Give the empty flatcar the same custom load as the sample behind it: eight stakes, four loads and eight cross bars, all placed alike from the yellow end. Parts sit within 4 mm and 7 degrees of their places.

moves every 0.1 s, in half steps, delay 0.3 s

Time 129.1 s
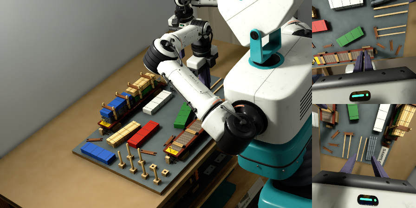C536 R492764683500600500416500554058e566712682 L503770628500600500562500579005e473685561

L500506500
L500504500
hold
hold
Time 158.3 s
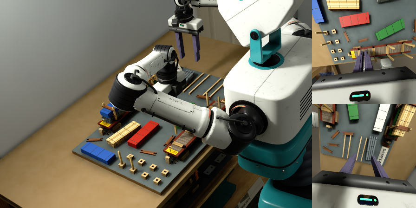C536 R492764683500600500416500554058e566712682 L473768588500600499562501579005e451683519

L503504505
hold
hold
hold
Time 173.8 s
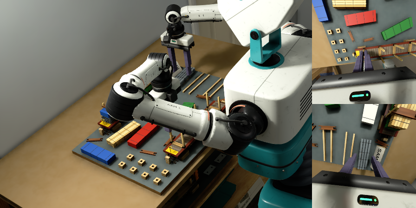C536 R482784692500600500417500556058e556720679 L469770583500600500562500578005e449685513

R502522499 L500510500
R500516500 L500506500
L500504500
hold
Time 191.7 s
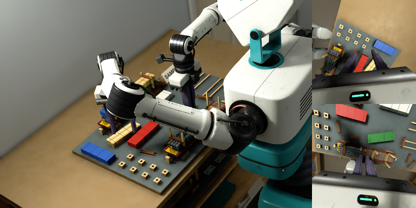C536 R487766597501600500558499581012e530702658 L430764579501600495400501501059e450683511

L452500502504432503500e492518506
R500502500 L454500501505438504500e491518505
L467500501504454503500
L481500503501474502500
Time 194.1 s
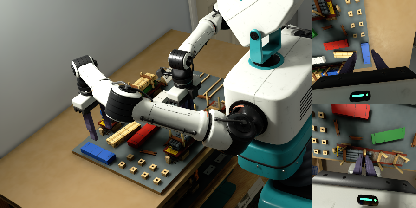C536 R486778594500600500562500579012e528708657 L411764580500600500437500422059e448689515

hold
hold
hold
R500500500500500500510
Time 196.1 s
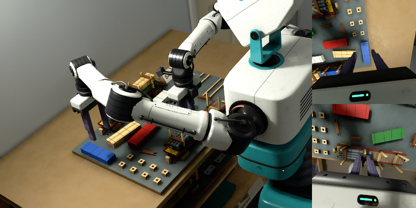C536 R486776594500600499562500579021e528707657 L410765581500600500437500422059e447691518

R493490539500432500500 L495556503
R493500544500428500500 L498534501
R493502544500426500500 L500516500
R494500541500426500500
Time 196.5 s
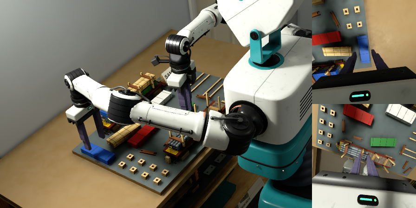C536 R485765599500600500538500593021e530703658 L402780586501600499437500422059e445701526

R492500542500426500500
R493500544500426500500
R495504543500426500500
R492512542500426500500
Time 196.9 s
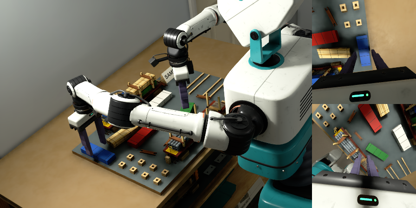C536 R483765608500600500484500599021e534707663 L401785586500600500437500422059e445703526

R492526542500426500500
R494542541500428500500e518520518
R494554537501436502500e514522513
R495558530501450502500e510528511
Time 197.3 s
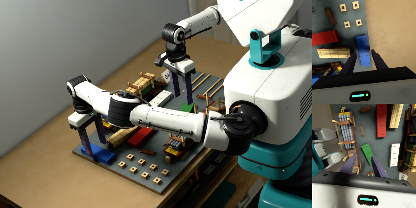C536 R482766618500600499434501575059e538710667 L401785586500600500437500422059e445703526

R498558517500470500500e506534508
R499552507500488500500
R500536500
R502520499
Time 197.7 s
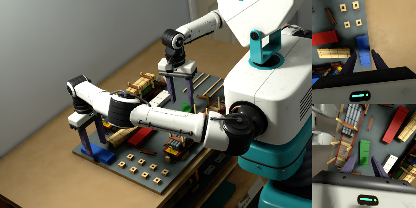C536 R481776626500600500407500537059e541716670 L401785586500600500437500422059e445703526

hold
R500502500
hold
hold
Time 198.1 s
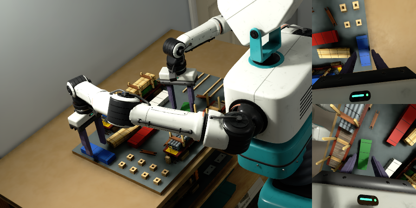C536 R481785627500600500405500532059e541720671 L401785586500600500437500422059e445703526

R500504500
R500512500
R500520500
R500524500
R500522500
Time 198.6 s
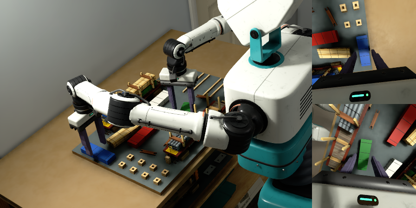C536 R481785627500600500405500532059e541720671 L401785586500600500437500422059e445703526

R500516500
hold
R500502500
hold
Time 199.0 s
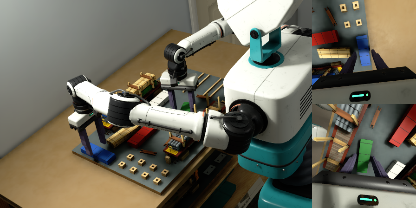C536 R481790627500600500405500532059e541723671 L401785586500600500437500422059e445703526

hold
R500500500500500500471
hold
hold
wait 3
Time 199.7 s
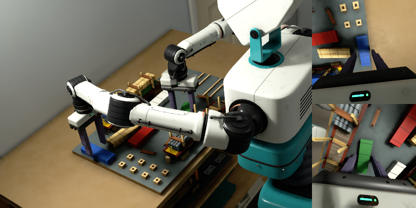C536 R481791627500600500405500532059e541723671 L401785586500600500437500422059e445703526

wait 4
R500490500
R500476500
R500452500
R502434499
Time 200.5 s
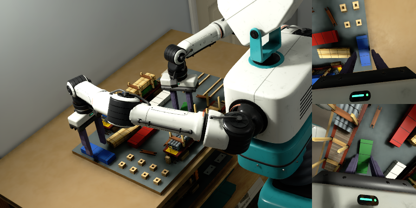C536 R481791627500600500405500532042e541723671 L401785586500600500437500422059e445703526

R505426497502502499500
R514426493502506499500
R534426483500516500500
R557428475500524500500
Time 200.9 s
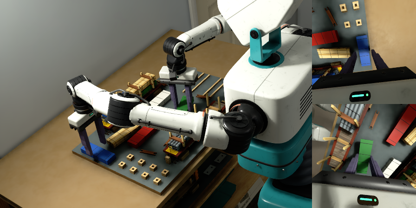C536 R481781627500600500405500532042e541719671 L401785586500600500437500422059e445703526

R571440468499530498500
R576458465499534498500e529468512
R566482471499530498500
R549500477499520498500
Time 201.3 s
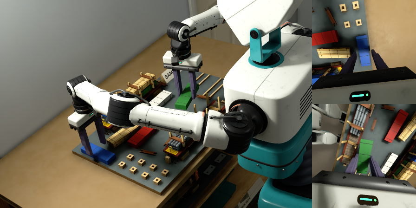C536 R486767624499600500408499540042e544711672 L401785586500600500437500422059e445703526

R527518486499512498500
R509528495
R502524499
R500516500
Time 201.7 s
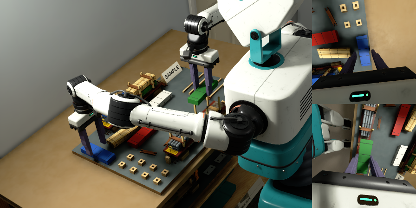C536 R502760617499600500420499560042e549706674 L401785586500600500437500422059e445703526

R500508500
hold
hold
R500502500
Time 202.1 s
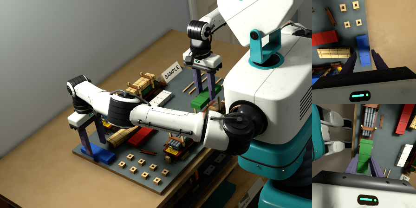C536 R503765616500600500421500562042e549709675 L401785586500600500437500422059e445703526

R500506500
R500508500
R500510500
R500514500
R500520500
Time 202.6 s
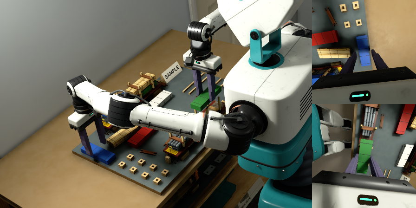C536 R503766616500600500421500562042e549709675 L401785586500600500437500422059e445703526

R500528500
R500538500
R500544500
R500542500
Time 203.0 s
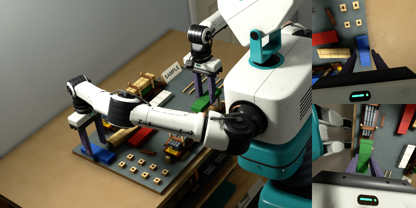C536 R503769616500600500421500562042e549711675 L401785586500600500437500422059e445703526

R500532500502500504500
R500522500504500507500
R500514500504500507500
R500508500 L500502500
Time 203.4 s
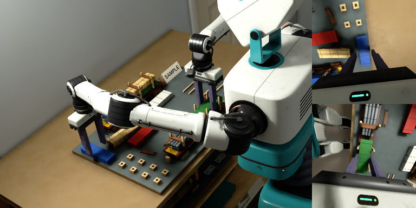C536 R503777616500600500421500562042e549716675 L401785586500600500437500422059e445703526

R502504499503500501500 L500506500
R504502498502500499500 L500512500
R502500499497500495500 L500520500
R502502499494500492500 L500524500
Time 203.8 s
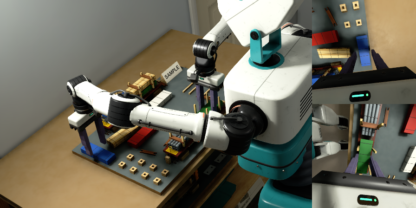C536 R503782616496600502421495562042e549717676 L401785586500600500437500422059e445703526

R500502500495500494500 L498522501
R498502501 L500516500
hold
L500502500
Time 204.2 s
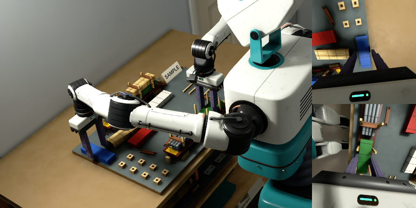C536 R503782616499600501422499562042e549718676 L401789586500600500437500422059e444705527

hold
hold
R498502501500500500511 L500500500500500500471
hold
hold
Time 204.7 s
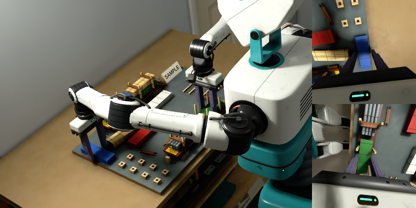C536 R503782616500600500422500562042e549718676 L401791586500600500437500422059e444706527

hold
hold
hold
hold
hold
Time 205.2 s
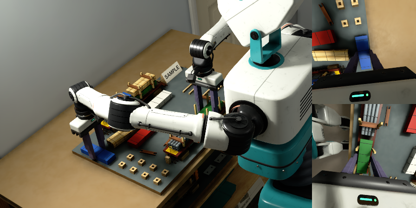C536 R503783616500600500422500562053e549718676 L401791586500600499437499422042e444706527

R500488500 L500492500
R500472500 L502480499
R499452503 L507458501500504500500
R494436510 L516440501500508500500
R483430529498502501500 L536430500500520500500
R471438549498504501521 L558430499500532500500e510446468
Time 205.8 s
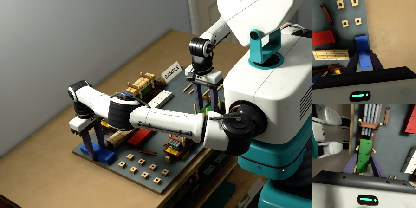C536 R503780616500600500422500562053e549717676 L401789586500600500437500422042e444705526

R461462568499506503500 L575432502499542498500
R453484578499506503500e521494510 L583436500499548498500
R448496583498506501500 L588450500499550498500
R448500583499508503500 L588466500499550498500
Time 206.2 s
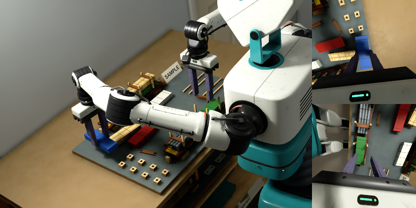C536 R500767621500600499422500563053e551711676 L407777586499600500429500430042e446696521

R450502582499508503500 L588484500499550498500
R449500585499506503500 L589496502499552498500
R448500583499506503500 L589500502499552498500
R448502583500508504500 L589500502499550498500e505488497
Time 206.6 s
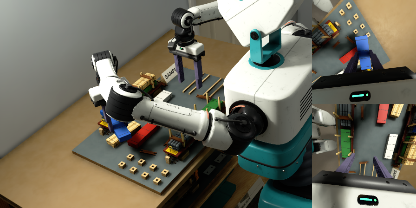C536 R489764640498600497426501567074e554711678 L427764586499600500407499463042e448688514

R450504582498508505500 L588500500499550498500e507486501
R448508583500506504500 L589500502499550498500
R448524583499506503500 L589500502499550498500
R447540581499508503500 L586500501499550498500
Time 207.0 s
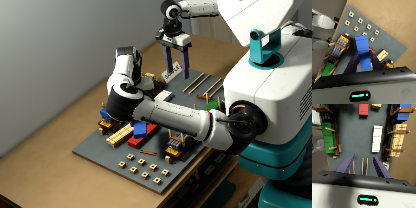C536 R478764658497600495429501571074e552712677 L447763586499600500400499501042e449685512

R449552580500508504500 L583500500499548498500
R453558574500506504500 L579502500499542498500
R461560556502504504500 L559502501499532498500
R475562535 L538502500501522497500
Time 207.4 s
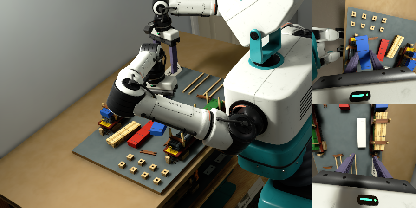C536 R468767674495600493433502574074e544713673 L464763586499600500406499534042e451683514

R487558518504502503500 L520504499501512497500
R494554505 L507506501e502496504
R496536502 L501508502
R498520501 L500506500
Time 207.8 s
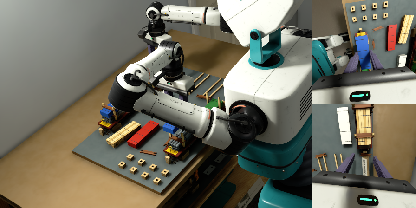C536 R460781688493599492436501576074e534718665 L479764586500600500421500561042e451682518

hold
hold
hold
L498502501
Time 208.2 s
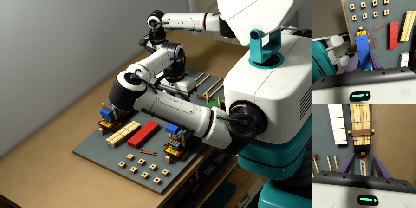C536 R459789689492599493436500577074e534722665 L480765586500600500422500562042e451682519

L498504501
L500508500
L500512500
L500516500
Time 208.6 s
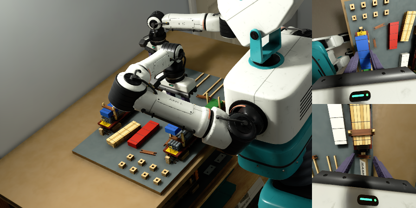C536 R459789689492599494436500577074e534723665 L480765586500600500422500562042e451682519

R500502500 L500520500
R500506500 L500528500
R500512500 L500534500
R500514500 L502530499
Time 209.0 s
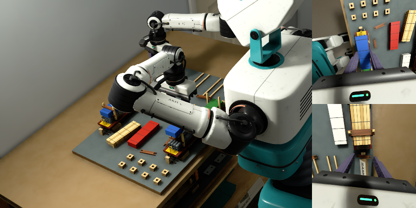C536 R459789689492599494436500577074e534722665 L480768586500600500422500562042e451683519

R500512500 L500520500
R500510500 L500510500
R500508500 L500506500
hold
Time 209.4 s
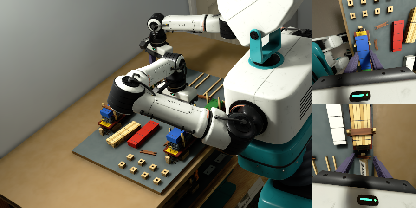C536 R459792689492599494436500577074e534724665 L480775586500600500422500562042e450686521

hold
hold
R500500500500500500476 L500500500500500500511
hold
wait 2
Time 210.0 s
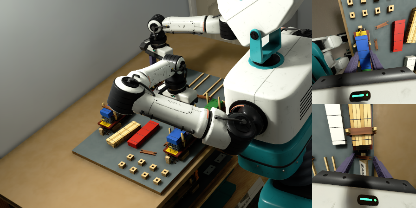C536 R459793689492599494436500577074e534724665 L480776586500600500422500562042e449687521

hold
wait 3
R502490499 L500486500
R502476499 L497468499500502500500
R500454500 L481448498500508500500
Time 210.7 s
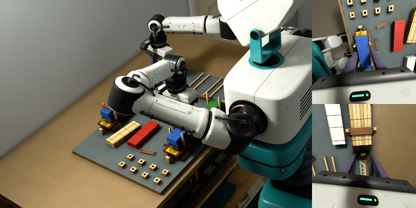C536 R459793689492599494436500577061e534724665 L480776586500600500422500562053e449687521

R498438496 L461440495500516500500
R503428485 L438456494500526500500e498498465
R508426471499498498500 L420482494498534501472
R515426451499496498500 L413496493498538501500
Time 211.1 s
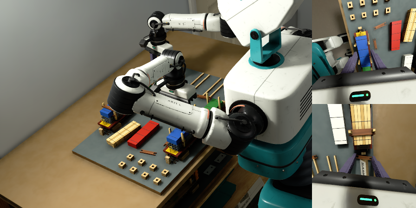C536 R459788689492599494436500577061e534722665 L478770586500600500423500564053e450685519

R521428428 L412500491500538500500
R526432415498496501500 L412500491501538502500
R526438410497494499500 L413500493501538502500
R526458410497494499500 L411500494499538503500
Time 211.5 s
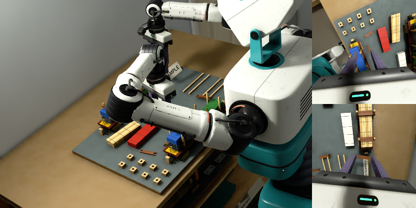C536 R460772683492599494435500576061e538715668 L462764585500600500440501580045e448688512

R525480408497494499500 L410500492499538503500
R527494409499494498500 L413500493499538503500e496512502
R527500409499494498500 L418500493500536500500e497510506
R525500408497494499500 L429500494500532500500
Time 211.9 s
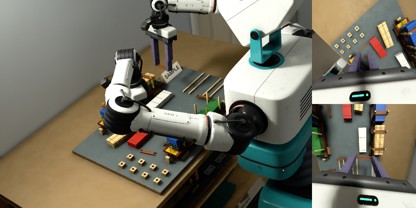C536 R466759664492599494433499574061e544710672 L443764583501600500465500594025e446693508

R525500408497494499500 L445500494499524503500
R525502408497494499500e489494492 L470500498499514503500
R526502410497494499500e488490490 L491500500501504502500
R526502410499494498500
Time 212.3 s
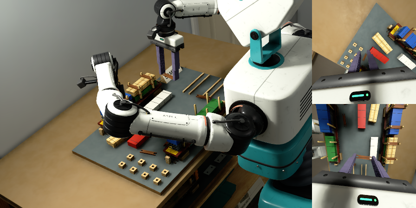C536 R472758644492599494429499571061e546710673 L426764582501600500491500600025e444696509

R526504410499494498500
R525508408497494499500
R526512410498494501500
R525518413500494500500
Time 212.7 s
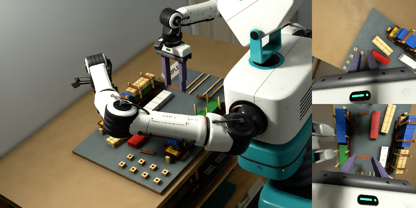C536 R477758625493599493426500568061e543708671 L422764581500600500497500600025e444697510

R523522418499494498500
R520524434
R514524452498496501500
R507520474
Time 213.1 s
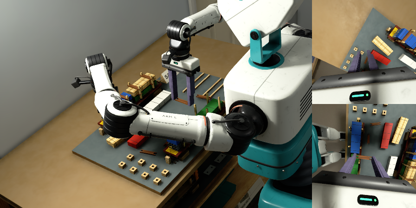C536 R483761605493599493423499564061e536707666 L422764581500600500497500600025e444697510

R503514492
hold
R500502500
hold
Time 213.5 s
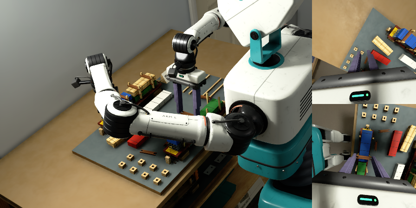C536 R486766594493599492422500562061e532709662 L422764581500600500497500600025e444697510

hold
R498502501
R498504501
R500508500
R500510500
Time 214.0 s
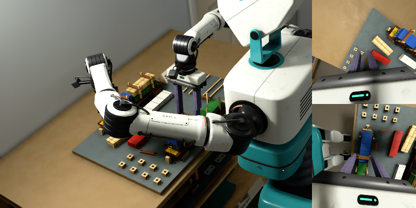C536 R486767594493599492422500562061e532710662 L422764581500600500497500600025e444697510

R500512500
R500512500
R501514502
R501514502
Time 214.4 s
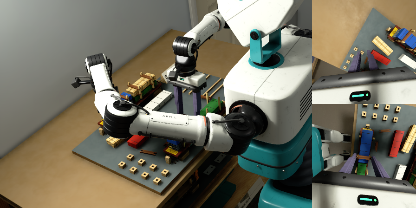C536 R486769594493599492422500562061e532710662 L422764581500600500497500600025e444697510

R500512500
R500508500
hold
hold
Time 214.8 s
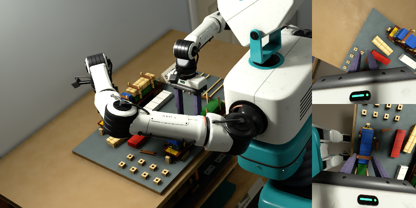C536 R486772594493599492422500562061e532712662 L422764581500600500497500600025e444697510

hold
R500500500500500500510
hold
hold
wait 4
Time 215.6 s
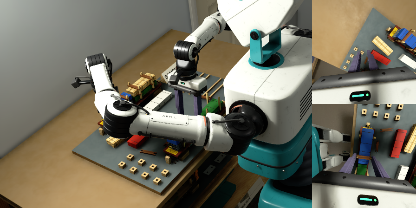C536 R486772594493599492422500562061e532713662 L422764581500600500497500600025e444697510

hold
R500488500500500500460
R500476500500500500460 L503500501500502500500
R501472502500502500460 L516500501500508500500
R507476510502506499500 L530500502500516500500
R519486528502518499462 L546504501500526500500
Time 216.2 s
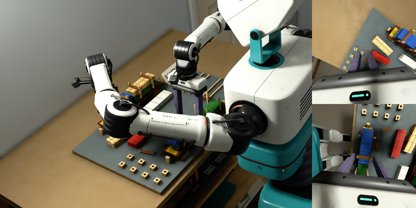C536 R486771594493599492422500562071e532712662 L422764581500600500497500600025e444697510

R532496549501532497500 L559514501500532500500
R546500567501544497500 L564536503500536500500
R553500576503550496500 L564556503500536500500
R556500582503554496500 L563568504499534498500e495518503
